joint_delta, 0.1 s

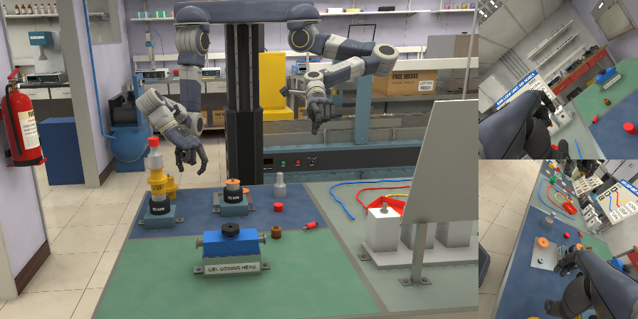R joints 34 15 -9 97 41 -104 -74, 416 -249 100, 0 0 -100, 47 88 0, 50, tips 15 14 124, 24 79 125, 6 79 125, -10 41 66, -21 39 60. L joints 59 72 -120 121 -15 -58 93, 491 127 212, 51 -10 -85, -84 17 -52, 34, tips 15 -13 109, 15 -81 110, 6 -43 74, -10 -40 66, -22 -39 59. Torso joints 706. Base. Camera 1572 -254 488, -94 13 -30, 14 99 -3

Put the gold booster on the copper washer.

R507502504498501494493499t500500500i500500500m500500500r500500500l499500500 L500500500500500500500501t500500500i500500500m500500500r500500500l500500500 B500500500
